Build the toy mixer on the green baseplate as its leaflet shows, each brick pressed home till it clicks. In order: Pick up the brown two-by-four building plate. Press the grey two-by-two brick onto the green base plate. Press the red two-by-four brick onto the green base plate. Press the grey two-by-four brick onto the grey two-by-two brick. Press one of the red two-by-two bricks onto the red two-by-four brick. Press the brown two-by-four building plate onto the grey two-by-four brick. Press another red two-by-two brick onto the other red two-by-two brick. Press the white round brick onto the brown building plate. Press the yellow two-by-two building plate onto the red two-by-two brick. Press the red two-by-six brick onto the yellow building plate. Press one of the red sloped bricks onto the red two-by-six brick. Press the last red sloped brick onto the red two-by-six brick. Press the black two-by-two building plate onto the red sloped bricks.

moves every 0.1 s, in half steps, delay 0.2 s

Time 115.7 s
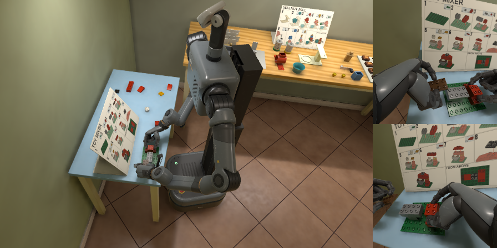C552 R471824456495569428402511517019t519522623i526571625m506545563r486542556e547759552 L465814420502576565599488511014t517476608i526434610m506455564r486457557e554727358

R511482588500492500500m500500506e507460580 L508498540483502501500i499506497
R511490600500494500500t499500500m500500505r500500504e511452579 L506500539484502500500
R509496602500494500500m500500504 L505504537484500500500i499507497m500500501
R509500599500492500500 L508508538484500500500
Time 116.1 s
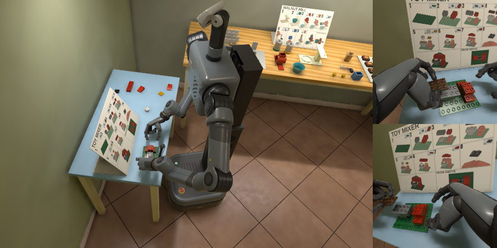C552 R473819471498570428402511513029t517515623i526577625m506544571r487540565e548753565 L467814428501583556599491511014t518476608i526434610m506455563r486457556e545721355

R511504598500492500500 L509512536484502500500r500500501
R511510598500494500500m500500501 L507516528488502502500
R508516594500494500500 L504516517493500501500
R507520575500494500500 L502512506
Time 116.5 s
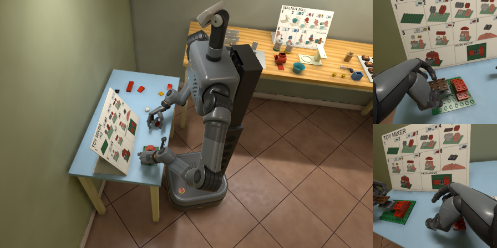C552 R475820493502570428401512508029t517515623i526577625m506544574r487540566e553743577 L468816435502589546599492511014t518476608i526434610m506455564r486457557e535721356

R507522549
R502516524
R499506506502500499500
hold
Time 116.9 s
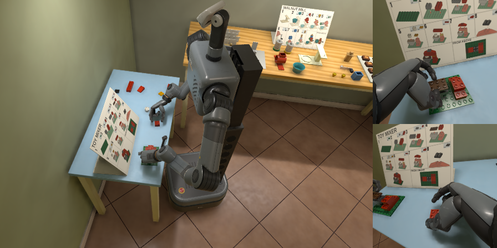C552 R477824507505570428401512505029t517515623i526577625m506544575r487540566e559738578 L469818437501590544599493512014t518476608i526434610m506455564r486457557e534723357

R500500500
hold
L500506500498500501500
L501510502497500503500
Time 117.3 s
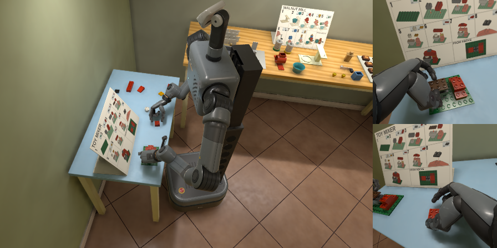C552 R477824507505570429401513505029t517515623i526577625m506544575r487540566e559738579 L469818437501590544599493512014t518476608i526434610m506455564r486457557e534723357

L501508502
L501504502
L500504500
L500506500
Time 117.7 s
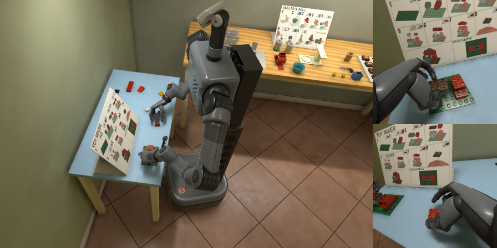C552 R477824507505570429401513505029t517515623i526577625m506544575r487540566e559738579 L469819437500590543599494512014t518476608i526434610m506455564r486457557e534725358

Lt500496498i499508497
Lt500495498i499509496m500500499r500500499
L500506500500500500500t500494498i499510496
Lt501493497i499511495
Lt501492497
L500504500
L502500499503500503500
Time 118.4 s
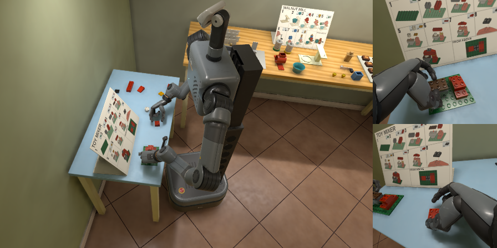C552 R477824507505570429401513505029t517515623i526577625m506544575r487540566e559738579 L469819437500590543599495512014t518476608i526434610m506455563r486457556e534725358

L504496499504500505500
hold
L501500502t501495497i499509496
L498502501t501497498i500506497
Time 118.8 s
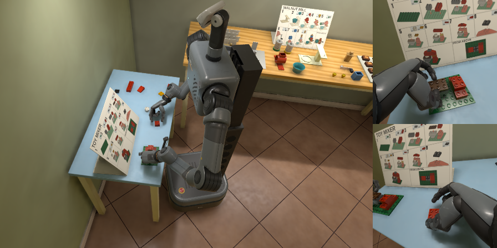C552 R477824507505570429401513505029t517515623i526577625m506544575r487540566e559738579 L469819436498589545599496512014t517476608i526434610m506455563r486457556e536725358

L498502501
Lm500500501
L499500498r500500501
hold
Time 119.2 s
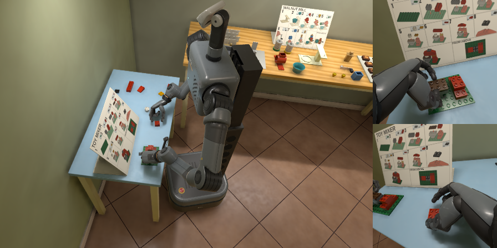C552 R477824507505570429401513505029t517515623i526577625m506544575r487540566e559738579 L469819437498589545599496512014t518476608i526434610m506455563r486457556e537726358

L500500497
L502500499
L503502500
L501502502
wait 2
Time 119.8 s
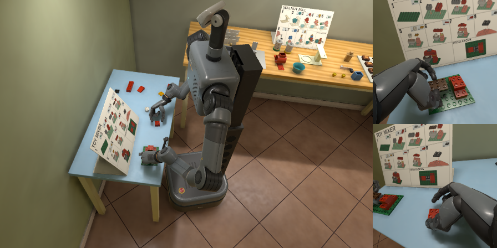C552 R477824507505570429401513505029t517515623i526577625m506544575r487540566e559738579 L469819436498589545599496512014t518475608i526434610m506455564r486457557e537726358

L500500503t500499499i500503499
L500496503498502501500t500500501i500501500
L503496503496502501500t500501500i500499500e489494499
L501496502493502501500t500502500i500498500
L503498503491502502500t500503500i500497500
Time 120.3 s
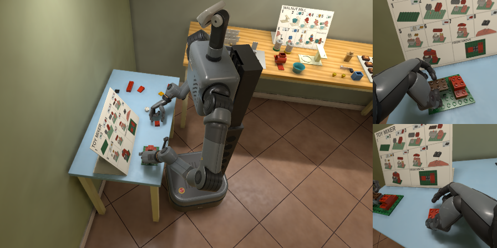C552 R477824507505570429401513505029t517515623i526577625m506544575r487540566e559738579 L469819437498590545599497511014t518476608i526434610m506455564r486457557e537726358

L504498505490502503500t500508501i501492500m500501505r500502504
L504500505490504503500t500511504i501487502m500501507r500502506
L504502505490504503500t499514510i501484509m500501507r500502506
L504504505487504503500t500512513i501489512m500500505r500501505
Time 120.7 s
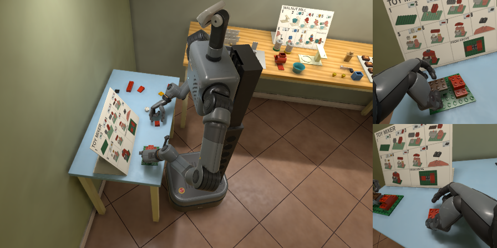C552 R477824507505570429401513505029t517515623i526577625m506544575r487540566e559738579 L470819437497592539600499510020t518480609i526430610m506456566r487458558e534725358

L505504506487504503500t499508508m500499504
L504502507485504504500t500503503i500497504r500500502
L506504508485504504500
L506506508484504506500r500500501
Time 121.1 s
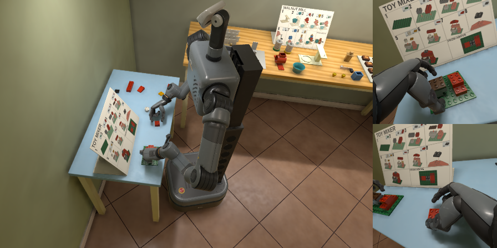C552 R477824507505570429401513505029t517515623i526577625m506544575r487540566e559738579 L471820438496595530600502506044t517496622i527414622m506456574r487460566e532726359

L504506507483504504500
L505508509483506504500e481512511
L505510509483506504500e482512513
L504512505e491510511
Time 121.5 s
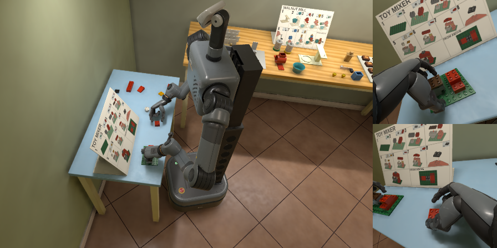C552 R477824507505570429401513505029t517515623i526577625m506544575r487540566e559738579 L472821439494598519600506503045t517495622i527412623m506456575r487460566e530728361

L503512500
L503516497499500498500
R499500498 L505522496m500501502
L505528496499500496500m500501502
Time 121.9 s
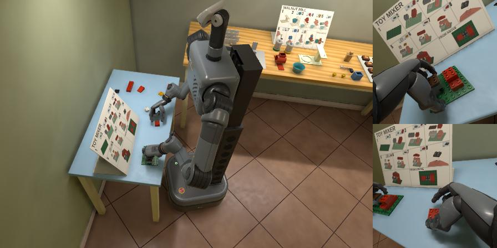C552 R477824508505570429401513505029t517515623i526577625m506544575r487540566e559738579 L472822440492599512600508500045t517496622i527412623m506456574r487460567e528730363

L506534495
L508532494
L510536494502498493500m500500504
L510536494501498489500m500500505
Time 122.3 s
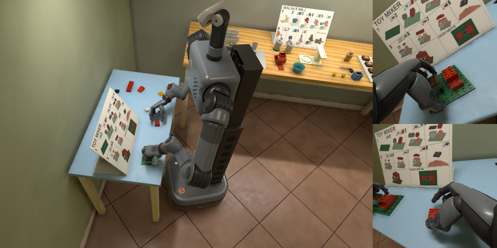C552 R477824508505570429401512505029t517515623i526577625m506544575r487540566e559738578 L471823440491599510600509499045t517496622i527412623m506456571r487460567e527731363

L510536494501500486500
L510536494502500493500m500500506
L510536494504498502500
L509528495504498502500m500499507
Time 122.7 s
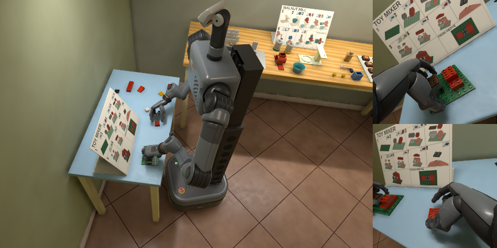C552 R477824508505570429401512505029t517515623i526577625m506544575r487540566e559738578 L472823440492599509600508499045t517496622i527412623m506456571r487460567e527731364

L507518496503498497500m500499507
L505506496505500493500m500500507
L503496497505500491500m500500507
L502488499m500501507e492486494
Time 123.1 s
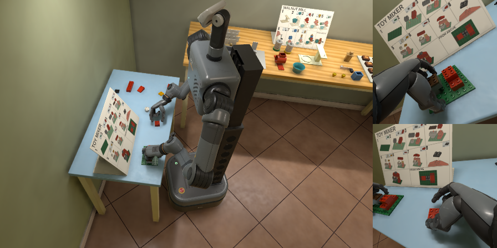C552 R477824507505570429401512505029t517515623i526577625m506544575r487540566e559738578 L472823440488599510599512500046t517496622i527412623m506455572r487460567e529732364

L500484500
L500486500m500500501
Lm500500496
hold
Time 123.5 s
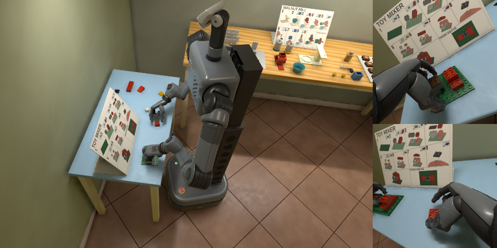C552 R477824507505570429401513505029t517515623i526577625m506544575r487540566e559738579 L472821440492599511600508500045t517496622i527412623m506457580r487460567e528730362

Lm500500496
R500504500t500503500i500497500
R500516500500498500500t500505500i500495500
R500528500i500495500
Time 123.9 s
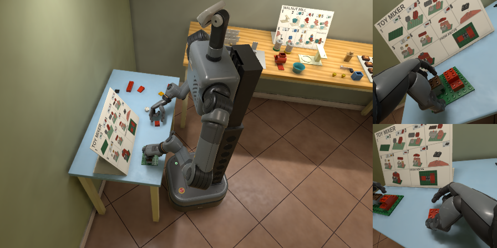C552 R477824507505570429401513505029t517515623i526577625m506544575r487540566e559738579 L472820440492599512600508500045t517496622i527412623m506456576r487460567e528729362

R498530501t500504500i500495500
R498524501t500504500i500495500
R500514500i500495500
Rt500503500i500495500
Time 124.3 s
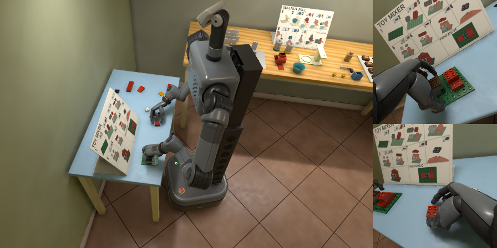C552 R477829507506570429401513504021t517520623i526572625m506544575r487540566e559741576 L472820440492599512600508500045t517496622i527412623m506456575r487460567e528729362

Rt500504500i500495500
Rt500503500i500497499
Rt500508498i499491497m500500498r500500498
Rt501514496i499486495m500500497r500500497
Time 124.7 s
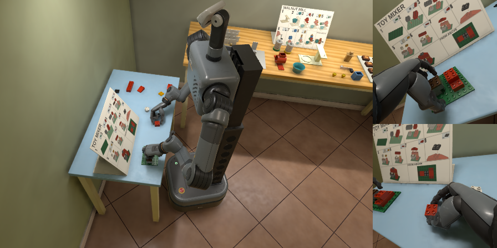C552 R477830507506570429401513504016t517523624i525567625m506544575r487540566e559742574 L472820440492599512600508500045t517496622i527412623m506456575r487460567e528729362

R499498498t502515496i499486495m500500497 L499498498
R498484491t502516497i499485496m500500497r500500497 L498484494504500499500
R498466478t503515497m500500497r500500497 L494468487509498498500
R497458456500502500500m500500497 L491466474516496494500
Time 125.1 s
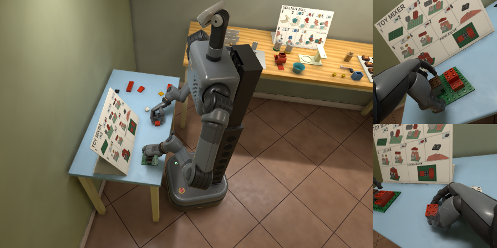C552 R477830507506570429401513504014t516524623i525566624m506544572r487540563e559742575 L472820440492599512600508500045t517496622i527412623m506456575r487460567e528729362

R493458435497506500500i499485495m500500497r500500497 L488474463522496492500
R492464421497506500500e467512507 L485484457526496491500
R492468415500506500500m500500497r500501497e456520503 L485492457528496493500
R491474417500506500500e457528492 L485496457528496493500
